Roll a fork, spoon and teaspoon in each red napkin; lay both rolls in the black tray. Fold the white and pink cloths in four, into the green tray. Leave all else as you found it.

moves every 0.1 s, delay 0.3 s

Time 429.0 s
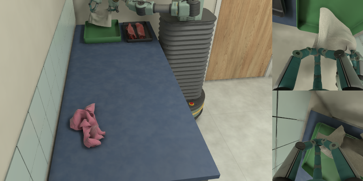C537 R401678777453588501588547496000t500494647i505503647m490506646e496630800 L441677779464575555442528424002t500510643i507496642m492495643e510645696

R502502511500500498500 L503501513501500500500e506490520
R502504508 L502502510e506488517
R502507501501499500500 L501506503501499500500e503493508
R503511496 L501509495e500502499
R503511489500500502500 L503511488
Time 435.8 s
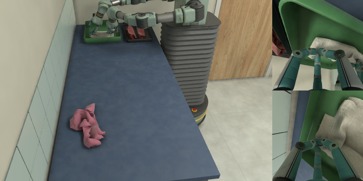C537 R406705719454588493589546496000t500494647i505503647m490506646e496645757 L446705722487586548446535423002t500510643i507496642m492495643e510652650

R502507500502500500500 L500506500500500497500
R503506500502500500500 L501505500500500497500
R503505500 L501504499
hold
hold
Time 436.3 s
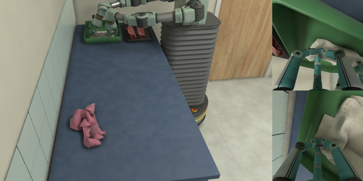C537 R405709719454589497589546496000t500494647i505502647m490505646e497648750 L445709722492587549448539424002t500510643i507496642m492495643e510653656

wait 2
Rt500522486m525486482 Li483510488
R504499500t500513490i483491486m517491488 L502498499t500493495i491505493m510506493
R504498500t500496497i502502496m501500497 Lt500507501i506497501m495498501
Rt500483499i515510500m490507501 L502497499t500517503i517490504m484491504
R504497501t500481500i517512501m487509502 L503496499t500519503i519489505m482490504
R504496501t500486501i515510502m486509503 Lt500513502i514492503m487492503
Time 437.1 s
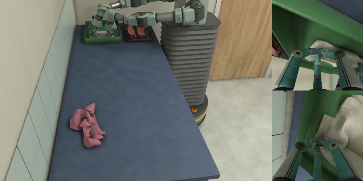C537 R405709719454589497589546497000t500493647i505502646m490505646e497648748 L445710722493587549448539424003t500510644i507496642m492495643e511653658

R504495501t500495501i507504501 L503496499t500504501i506497501
Rt500500501i502501501m498501501 Li501499500m499499500
R505496500m501499500 L503496500
R505496500
hold
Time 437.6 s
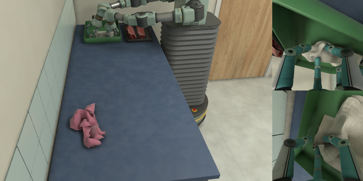C537 R404709719454589497589546496036t500474646i522513646m477514647e497648748 L444709722493587549448539424042t500530647i525486646m475486647e510653657

L503498499
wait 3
L503498499
L504498499
hold
L504498499500501500500
hold
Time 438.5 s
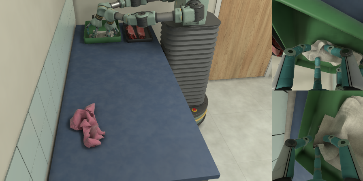C537 R404708719454589497589546496035t500475647i522513647m478513647e497648749 L444708722493587549448539424042t500529647i525485646m475486646e510652658

hold
hold
hold
R504494500 L503493499
R504489500 L504487498500499501500
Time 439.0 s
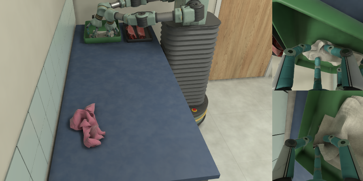C537 R404708719454589497589546496035t500475647i522513647m478513647e497648749 L445708722494587550447539425042t500529647i525485646m475486646e510652657

R503485500 L504481498500499502500
R504484500 L505479497
R504482499 L506478496500500502500
R504480500 L507477493499499502500
R505479503 L510477489498499502500
R507479505 L513477483497499502500
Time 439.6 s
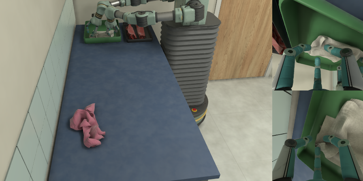C537 R404705719454589497589546497035t500475647i522513647m478513647e497645749 L445703721492587549447538424042t500529647i525485646m475486646e510650654

R510478509499500499500 L515477479497500502500
R512479511 L517477477497500502500
R513479514498500500500 L517477476496499502500
R513480515498499500500 L517478476496499502500
R512480515498499500500 L517479476496499502500
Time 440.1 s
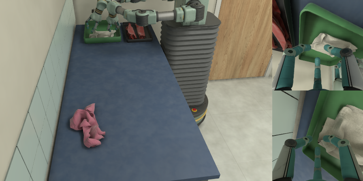C537 R405696720454589497589545496035t500475647i522513647m478513647e496640754 L449693716488588546447534422042t500529647i525485646m475486646e510644642

R511481513498499499500 L516480477496500502500
R511483511498500499500 L514480479496500502500
R510484510498500500500 L513482481497500501500
R509486510498500500500 L512484484497499501500
R508488509 L511486486
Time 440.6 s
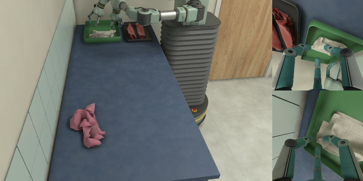C537 R410687727455589494589545496035t500475647i522513647m478513647e496634769 L456684705484590541447527420042t500529647i525485646m475486646e512637628

R507488508 L509487487498500501500
R506490506499500500500 L508489488498500501500
R505493504 L506493492
hold
hold
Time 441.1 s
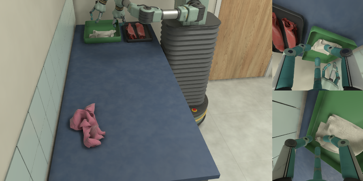C537 R413682731455589492589545495035t500475647i522513647m478513647e498631777 L461677697482591537447523418042t500529647i525485646m475486646e515632621

hold
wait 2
R501498499 L501498500
L500498500
R501499499
hold
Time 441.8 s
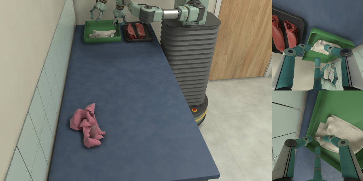C537 R414680732455589491589544494035t500475647i522513647m478513647e498630779 L462675695482592535447521418042t500529647i525485646m475486646e516630619

L501499500
hold
hold
R502503504501499500500t500492500i506503500m494504500
R501508508501498500500t500484500i513507500m487507500
R501513512502498500500
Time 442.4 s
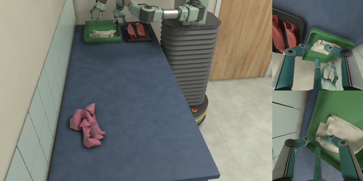C537 R414680732455589491589544494035t500475647i522513647m478513647e498630779 L461675695482592535447521418042t500529647i525485646m475486646e516630620

R501516514502498500500
R501520516502497500500
R500523518502497500500
R501525517502497499500
R501525513502498500500
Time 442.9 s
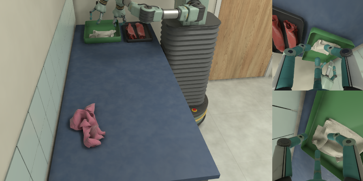C537 R413686737456589492590544498064t500459647i534520647m465520647e499633781 L461675695482592535447521418042t500529647i525485646m475486646e516630620

R501525507
R501523503501499500500
R502520501
R502516500
R502510500
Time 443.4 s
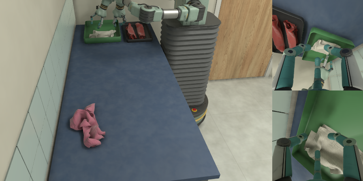C537 R413698743456590493590544502065t500459647i535520647m465520647e499639784 L461675696482592535447521418042t500529647i525485646m475486646e516630620

hold
hold
hold
R502500499
R501502499
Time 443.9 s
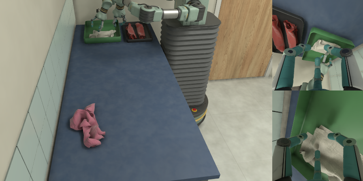C537 R413704743457590493590544503065t500459647i535520647m465520647e499644784 L461675695482592535447521418042t500529647i525485646m475486646e516630620

R501504500
R501504500
R501505500
R501506500
R501507500
R501506500
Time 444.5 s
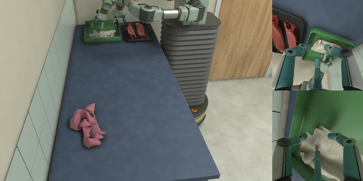C537 R413706743457590493590544503065t500459647i535520647m465520647e499645783 L461675695482592535447521418042t500529647i525485646m475486646e516630620

R501504500
R501503500
hold
hold
hold
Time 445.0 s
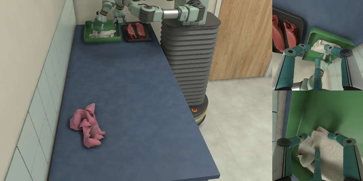C537 R412709743457590493590544503065t500459647i535520647m465520647e499647783 L461675695482592535447521418042t500529647i525485646m475486646e516630620

R502499500
hold
R502500500
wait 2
R501500499
R500500498i501501500
R499500496500499500500
R499500495500498501500
R498500493500497501500
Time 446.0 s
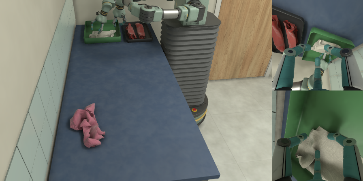C537 R412710743457590493590543503065t500459647i535520647m465520647e499647782 L461675695482592535447521418042t500529647i525485646m475486646e516630620

R498500493
R498500492499497500500
R498500492499497500500i498500501
R498500492
R499500493499498500500i497500501
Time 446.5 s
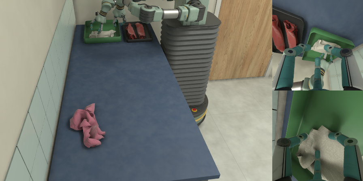C537 R411710741457590492590544506066t500459647i537520646m465520647e498648779 L461675695482592535447521418042t500529647i525485646m475486646e515630620

R499500493499498501500i496500500
R500500494499498501500i495500500
Ri495500500
R501500497i495500500
Ri495501500
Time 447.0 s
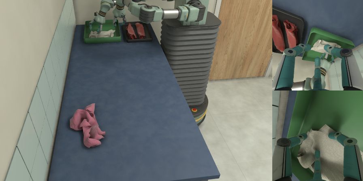C537 R409710739457590491589544509066t500459647i537520647m465520647e498648776 L461675695482592535447521418042t500529647i525485646m475486646e515630620

hold
Ri495501500
R502499498
R503495498
R503490498
R503486499500500500500i499500500
R503485500i503499500
R504489500
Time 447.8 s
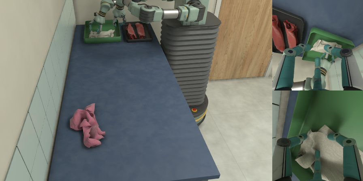C537 R409710738457590490589544509064t500459647i533520647m465520647e498648776 L461675695482592535447521418042t500529647i525485646m475486646e516630620

hold
R502497500
hold
hold
R504492499t500505500i496498500m504498500
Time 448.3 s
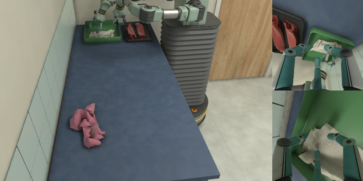C537 R410705738457590490589544509064t500459647i534520647m465520647e498645777 L461675695482592535447521418042t500529647i525485646m475486646e516630619

R506485500t500513500i489494500m511494500
R507480500t500513500i489494500m511494500
R508482500499501499500t500513500i489493500m511494500
R508485500498501498500t500513500i489493500m511494500
R508488499497502496500
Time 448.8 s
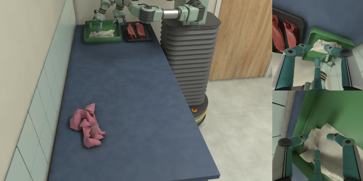C537 R410703738457590490589544509055t500465647i531518647m469518647e498644778 L461675695482592535447521418042t500529647i525485646m475486646e516630620

R509491498495502494500t500507497i491495496m509495496
R509493496494503493500t500503499i496498499m504498499
R510494496494504493500t500505498i494496497m507496497
R511494496494504492500t500512495i486492493m514492493
R511494496493504492500t500499501i501501501m500500501
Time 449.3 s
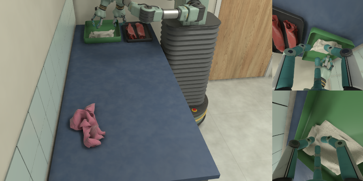C537 R413698738461591487591540505019t500483646i515509646m484509646e498640780 L461675695482592535447521418042t500529647i525485646m475486646e516630620

R512494496492505491500t500501500i498499500m502499500
R513494496492505490500t500494503i506504504m494504504
R513494496491505490500
R514494495491505490500m496502502
R514494495491506489500i502501501
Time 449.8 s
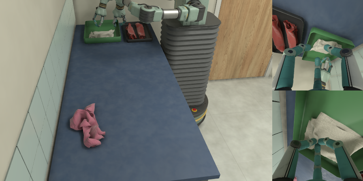C537 R418696736472594479596528496006t500488645i509505644m491505644e498639780 L461675695482592535447521418042t500529647i525485646m475486646e516630620

R514494495491506489500
R514494495491505489500
R514494495491505490500
R514494496491505490500
R514494496492505490500
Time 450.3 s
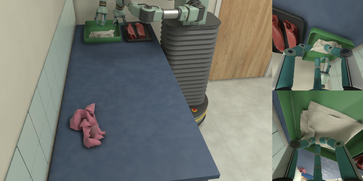C537 R423693734485594468598510484014t500485646i513508647m487507646e498639780 L461675695482592535447521418042t500529647i525485646m475486646e516630620

R513495496492505490500
R513495496492505491500
R513496496493505491500
R512495496493504492500
R511496496494504492500
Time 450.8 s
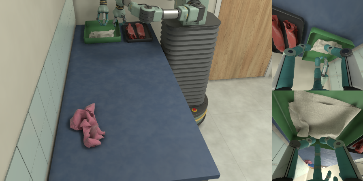C537 R429691731497590456597491476014t500485646i513508647m487507646e498640780 L461675695482592535447521418042t500529647i525485646m475486646e516630620

R511497497494503494500
R511498497496503495500
R513501496497502496500
R515504495498501497500
R516507495
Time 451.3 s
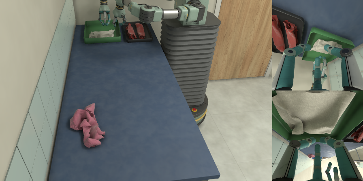C537 R433690729505584446593476471014t500485646i513508647m487507646e499642782 L461675695482592535447521418042t500529647i525485646m475486646e516630620

R516507495
R512504496499500500500
hold
hold
hold
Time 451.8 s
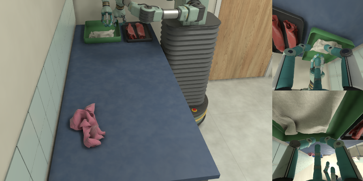C537 R439692728507582443591472470014t500485646i513508647m487507646e501645788 L461675695482592535447521418042t500529647i525485646m475486646e516630620

R502502499
R503505499
R503509499
R504510500
R504513500
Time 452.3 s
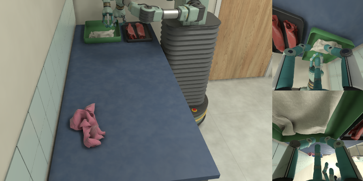C537 R440694727507582443591471471014t500485646i513508647m487507646e501647789 L461675695482592535447521418042t500529647i525485646m475486646e516630620

R504514500
R504516500
R505517500
R505517500
R505515500
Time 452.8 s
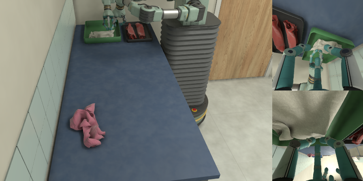C537 R441700727507582443591471471014t500485646i513508647m487507646e502650790 L461675696482592535447521418042t500529647i525485646m475486646e516630620

R504514500
R504511500
R503510499
R503508499
hold
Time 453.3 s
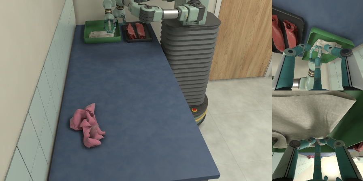C537 R442708728507582443591471471014t500485646i513508647m487507646e503654791 L461675696482592535447521418042t500529647i525485646m475486646e516630620

hold
hold
R502499498
R502499497
R502499495
R502498494
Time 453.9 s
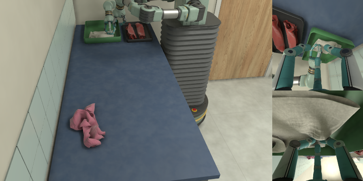C537 R443711728507582443591471471014t500485646i513508647m487507646e503656790 L461675695482592535447521418042t500529647i525485646m475486646e516630620

R502498492
R503498492
R503499491
R502499491
R502499491
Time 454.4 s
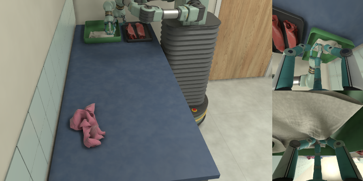C537 R443711725507582443591471471014t500485646i513508647m487507646e503657789 L461675695482592535447521418042t500529647i525485646m475486646e516630620

R502499491
R502499492t500500501
R502499493
R502499494
R502499495t500499500
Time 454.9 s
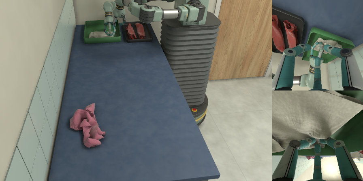C537 R443711722507582443591471471014t500485646i513508647m487507646e502657787 L461675695482592535447521418042t500529647i525485646m475486646e516630620

hold
hold
Ri501500500
hold
hold
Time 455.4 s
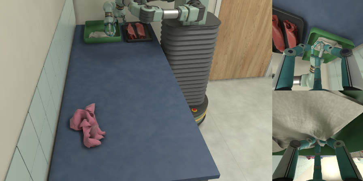C537 R443711720507582443591471471014t500485647i513507646m487507646e502657786 L461675695482592535447521418042t500529647i525485646m475486646e516630620

R502498497
R502499496
R502499494
R501499494
R501499492
R501499492t500499501i501501501
R501499491
R501499491
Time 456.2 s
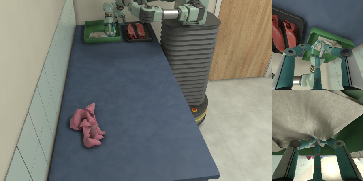C537 R443711718507582443591471471014t500485646i513507646m487507646e501657785 L461675695482592535447521418042t500529647i525485646m475486646e516630620

R501500491t500498500
R501500493
R501500494i501500500
R502499495
hold
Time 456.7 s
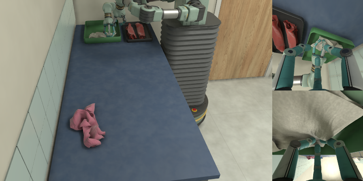C537 R442711714507582443591471471014t500485646i513508647m487507646e501657782 L461675695482592535447521418042t500529647i525485646m475486646e516630620

Rt500499501
hold
hold
R501493500
R501487501
R501481501i499500500
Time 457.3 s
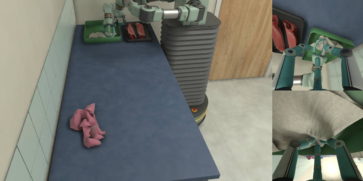C537 R442711713507582443591471471015t500484647i514508647m487507646e500657781 L461675695482592535447521418042t500529647i525485646m475486646e516630620

R501480502t500501500i499500500
R500481503501500501500
R498482504502499503500
R495484506504498506500
R492487507505498508500
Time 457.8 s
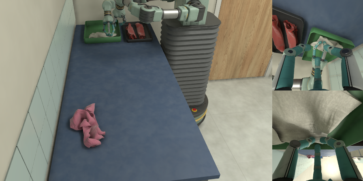C537 R442705714507582443591471471015t500484647i513508647m487507646e500654782 L461675695482592535447521418042t500529647i525485646m475486646e516630620

R490488508506497509500
R490489508506497510500
R489487508506497511500
R489488508506497511500
R488487508506497510500
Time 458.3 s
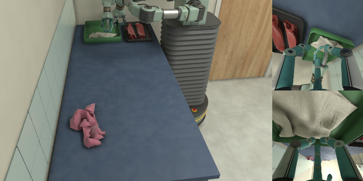C537 R438699717500586449595483472015t500485647i513508647m487507646e499649783 L461675695482592535447521418042t500529647i525485646m475486646e516630620

R488488508506497510500
R489488508506497510500
R491489508506497510500
R492490507506498509500
R492491506505498508500
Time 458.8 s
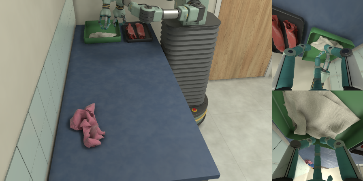C537 R431694721488589457597501476015t500485647i513508647m487507646e499644784 L461675695482592535447521418042t500529647i525485646m475486646e516630620

R493491505504498507500
R494492505504498506500
R495493505503498505500
R496494504503499505500
hold
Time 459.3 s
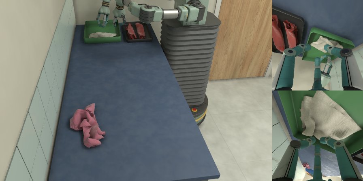C537 R426690725477590464597517481015t500485647i513508647m487507646e499640785 L461675695482592535447521418042t500529647i525485646m475486646e516630620

R500497500
hold
hold
hold
R500500502501499502500t500492499i507504500m493504500
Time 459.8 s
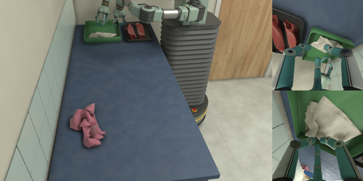C537 R425689726473590466596522482015t500485647i513508647m487507646e500639785 L461675695482592535447521418042t500529647i525485646m475486646e516630620

R499501504501498503500t500489499i509505500m491506500
R497503507502497504500t500491500
R496504507502497505500
R495505508502497506500i502501500
R494506509502496507500
R493506511502496508500
